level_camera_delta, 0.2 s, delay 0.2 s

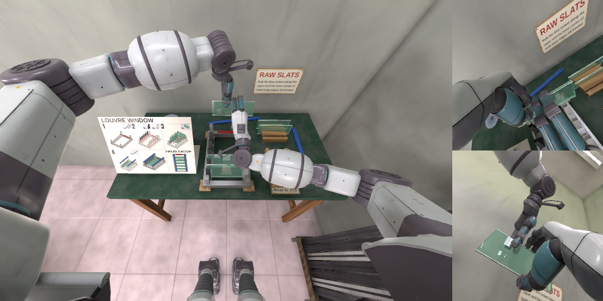R 51 471 578, 0 21 98, 0 -98 21, 69, tips 22 12 153, 33 102 154, 9 102 154. L 1 446 594, -1 98 -22, -1 -22 -98, 0, tips 21 -48 153, 33 -68 154, 9 -69 154. Base. Head 0 54. Camera 729, 0 81 58, 100 0 0

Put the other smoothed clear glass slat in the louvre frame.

R500500500500500500487t500499500i500501500m500501500 L501499500t502480492i498510496m499510495 B500500500
